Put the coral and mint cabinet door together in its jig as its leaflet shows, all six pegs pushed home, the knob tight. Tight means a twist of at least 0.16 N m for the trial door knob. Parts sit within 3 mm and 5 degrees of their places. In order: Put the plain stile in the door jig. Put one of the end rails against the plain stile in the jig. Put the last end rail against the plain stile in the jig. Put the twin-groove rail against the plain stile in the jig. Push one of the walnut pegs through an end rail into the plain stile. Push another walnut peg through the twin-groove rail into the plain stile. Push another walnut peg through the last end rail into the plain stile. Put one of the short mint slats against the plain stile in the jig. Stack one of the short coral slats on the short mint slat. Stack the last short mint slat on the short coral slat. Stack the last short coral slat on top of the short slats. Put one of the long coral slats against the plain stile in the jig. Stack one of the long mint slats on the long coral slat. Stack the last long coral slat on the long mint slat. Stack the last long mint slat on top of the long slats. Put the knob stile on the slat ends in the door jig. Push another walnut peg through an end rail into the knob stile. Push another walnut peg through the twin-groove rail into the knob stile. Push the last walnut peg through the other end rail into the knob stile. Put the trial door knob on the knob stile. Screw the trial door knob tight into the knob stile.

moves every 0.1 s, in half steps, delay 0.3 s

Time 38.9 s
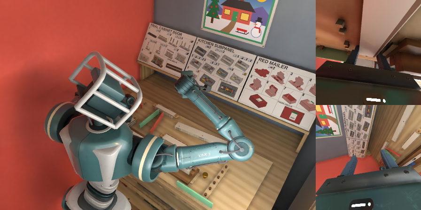C537 R542656498522551583505585447070e578665409 L443784552466585459578501438049e402711538

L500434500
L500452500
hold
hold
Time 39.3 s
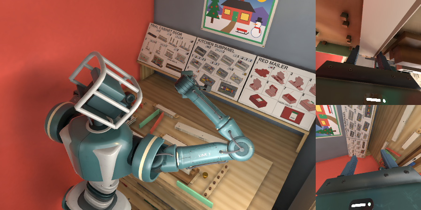C537 R542656498522551583505585447070e578665409 L443773552467585459578501438049e399706539

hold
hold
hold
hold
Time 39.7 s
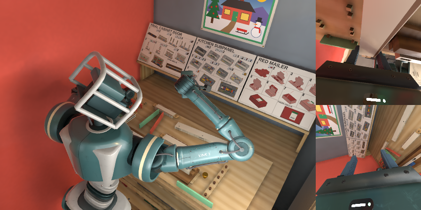C537 R542656498522551583505585447070e578665409 L443771552466585459578501438049e398706539

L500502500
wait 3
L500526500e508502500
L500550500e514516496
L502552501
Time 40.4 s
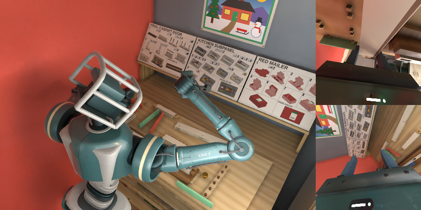C537 R542656498522551583505585447070e578665409 L443772552466585459578501438049e398706539

L502540501
L500528500
L500518500502500499519
L500510500
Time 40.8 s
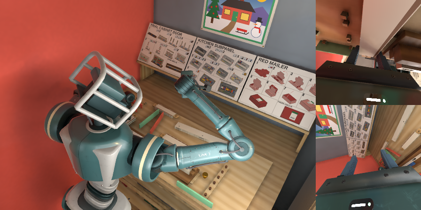C537 R542656498522551583505585447070e578665409 L443781552466584458578500438049e402710538

hold
hold
L500496500
L500476500
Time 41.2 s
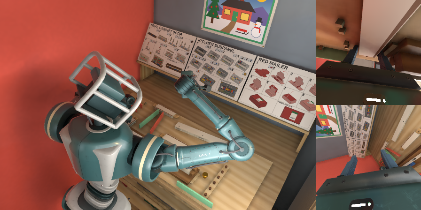C537 R542656498522551583505585447070e578665409 L443784552467585459578501438067e402711538

L500454500
L500442500
L500444500
L500464500
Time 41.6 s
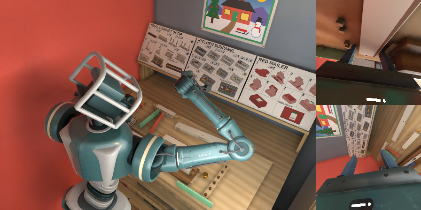C537 R542656498522551583505585447070e578665409 L443779552467585459578501438068e400709538

hold
hold
hold
L506478508
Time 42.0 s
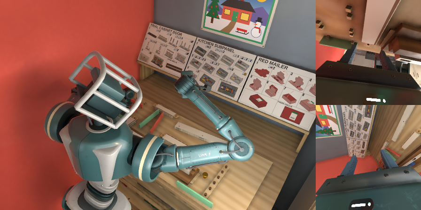C537 R542656498522551583505585447070e578665409 L443771552467585459578501438068e398705539

L514458517
L524468530
L530498538498500499500
L524524532
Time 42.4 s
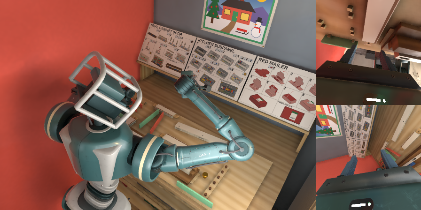C537 R542656498522551583505585447070e578665409 L444767554467585459578501438068e399704540

L515538519
L506530508
Le506496500
hold
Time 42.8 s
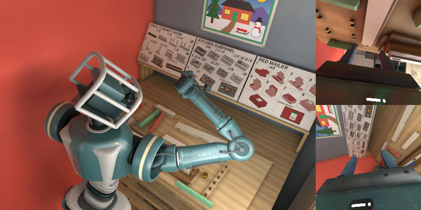C537 R542656498522551583505585447070e578665409 L449771560467584458578500438068e410705539

hold
L499520498
L499538498
L499544496502502501500
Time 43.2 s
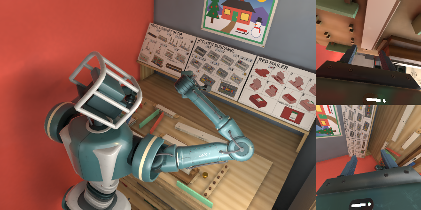C537 R542656498522551583505585447070e578665409 L449772560467585458578500438068e411705539

L501536498
L501534498
L500530500
L498520499
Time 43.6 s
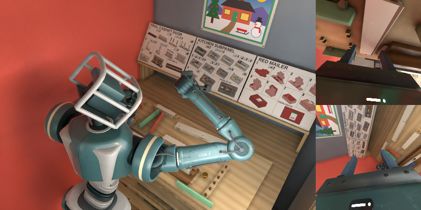C537 R542656498522551583505585447070e578665409 L449780560467585459578500437068e413709537

hold
L500510500502500501460
L500510500501500502460
L495510503501498502460
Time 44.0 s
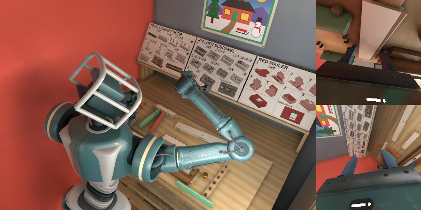C537 R542656498522551583505585447070e578665409 L449783560467585459578499437068e414711537

L489510507503498503460
L493508504503500503490
L495508503501500502490
L495498503502500501490
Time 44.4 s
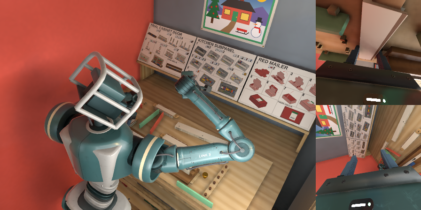C537 R542656498522551583505585447070e578665409 L450783559467585458578499437049e414711536

L495484503
L498458501
L502434501
L500440500
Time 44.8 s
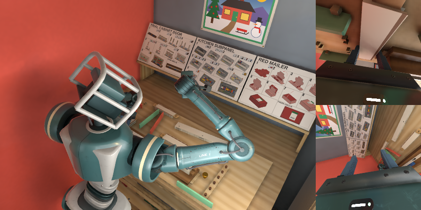C537 R542656499522551583505585447070e578665409 L449782560467585459578500437049e413710537

L500470500
hold
hold
hold
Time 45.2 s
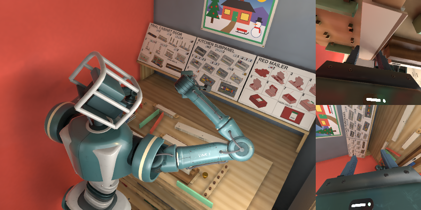C537 R542656498522551583505585447070e578665409 L449771560467585459578500437049e409706539

L491468481e470480508
L481440459e440464511
L467438436e420456509
L460458419e420464503
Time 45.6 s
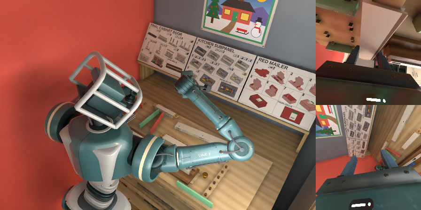C537 R542656499522551583505585447070e578665409 L448767557467585459578500437049e407704539

L459476414498498501500
L462486424
L476494455
L493498483
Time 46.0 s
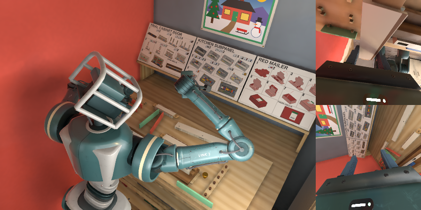C537 R542656498522551583505585447070e578665409 L440759541467585460578501437049e390697540

hold
hold
B499500500
B492502500
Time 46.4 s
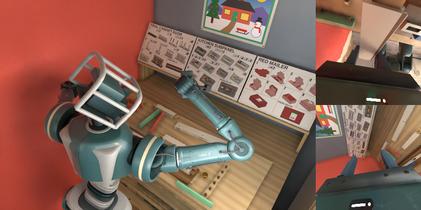C537 R542656498522551583505585447070e578665409 L438759537467585459578501438049e386697539

B479506500
B463510500
B452513500
L497498497 B446515499
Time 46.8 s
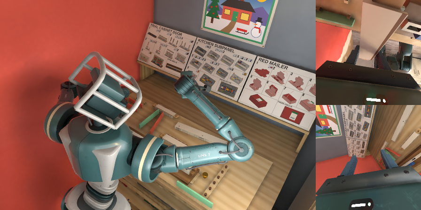C537 R540656496522551583505584447070e575665406 L436759535466585459578501438049e384697536

B446515499
B450513500
B460511500
B473507500
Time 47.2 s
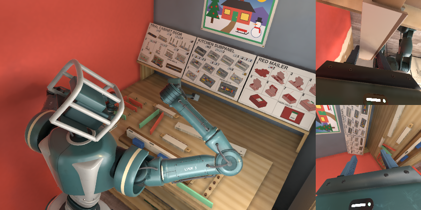C537 R524656478522551583505585447070e560665389 L420759517467585459578501437049e368697520

B488503500
hold
hold
hold
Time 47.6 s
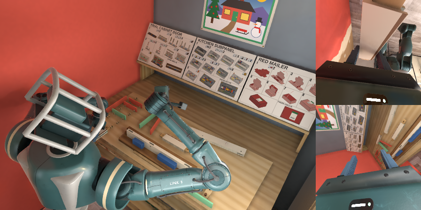C537 R515656468522551583505585447070e551665379 L411759507467585459578500438049e359697510

hold
hold
hold
L514498508511500493500
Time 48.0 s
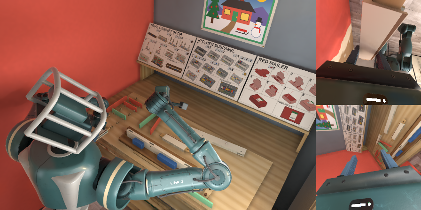C537 R516656469522551583505585447070e552665379 L412759508467585459578501438049e360697510

L529496515519500485500
L538494520525500478500
L542494521528500477500
L542492521528500477500
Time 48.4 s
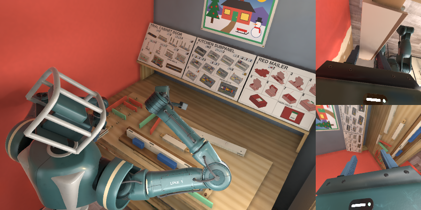C537 R516656469522551583505585447070e552665379 L415759509471589465578501438049e360696510

L544492522530500478500
L541492523529500480500
L541492523528500477500
L541492523528500477500
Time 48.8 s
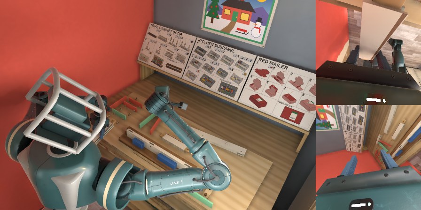C537 R516656469522551583505585447070e552665379 L424757514487598485578501438049e358695510

L542492521528502477500
L544490522530502478500e500496500
L542488521530500478500e500496500
L542486521528500477500e500496500
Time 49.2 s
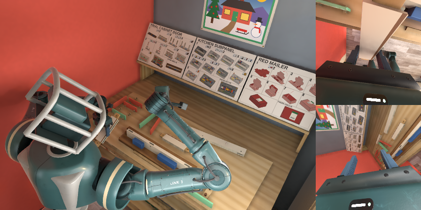C537 R516656469522551583505585447070e552665379 L434755519506600508578501437049e357695510

L542488521528500477500e498504499
L542488521528500477500
L542488521528500477500
L542486521527500479500
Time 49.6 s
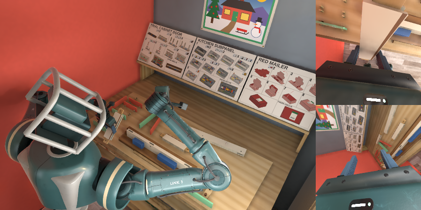C537 R516656469522551583505585447070e552665379 L443753524522593529578501438049e357694510

L540486520527502479500
L540486520530502478500
L540486520530500478500
L540484518528500477500
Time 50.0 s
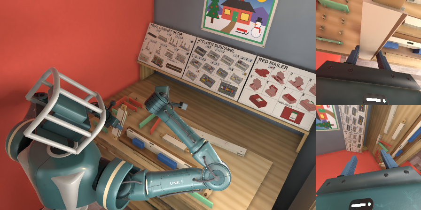C537 R516656469522551583505585447070e552665379 L451750528534583544578501437049e358697510

L538484518527500479500e513518500
L537484515527500479500e517520499
L531486514522500482500
L519492508514502489500
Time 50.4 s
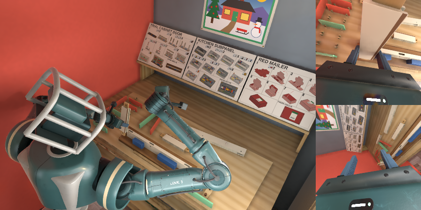C537 R516656469522551583505585447070e552665379 L461747532548563562578501438049e360702509

hold
hold
hold
hold
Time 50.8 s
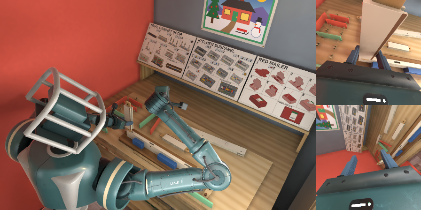C537 R516656469522551583505585447070e552665379 L464745534552554566578501437049e362705509

L499500502
hold
L499500502
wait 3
L507502512500498500500
L512506522
L511510518
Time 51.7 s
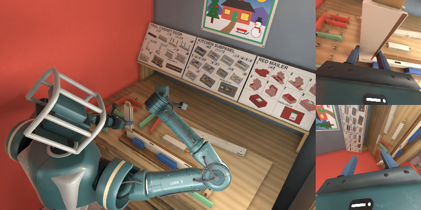C537 R516656469522551583505585447070e552665379 L464745534552554566578501437049e362705509

L507514506
L502514501500498500500
L500514500
hold
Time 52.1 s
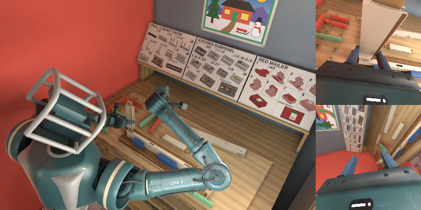C537 R516656469522551583505585447070e552665379 L466748538552554566578501438049e364706509

L499504502
hold
hold
L499510502
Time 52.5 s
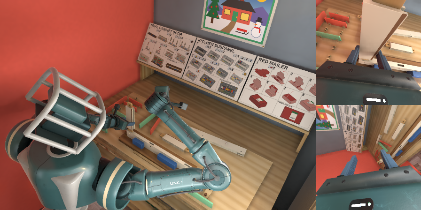C537 R516656469522551583505585447070e552665379 L466749537551554567579501438049e365707509

L499522502
L499526502
L501524502e504506499
L501520502
L501514502
